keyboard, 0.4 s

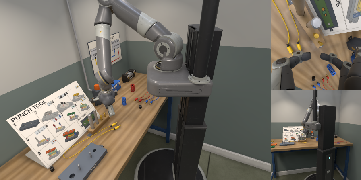R -212 607 809, -11 97 23, -45 -25 86, 26, tips 0 -26 158, 30 125 156, 0 23 160, -30 125 157. Base. Camera 693, -3 50 87, 100 6 0

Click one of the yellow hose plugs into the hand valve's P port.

> d43 f15 s64 k11 e22 l5 x1
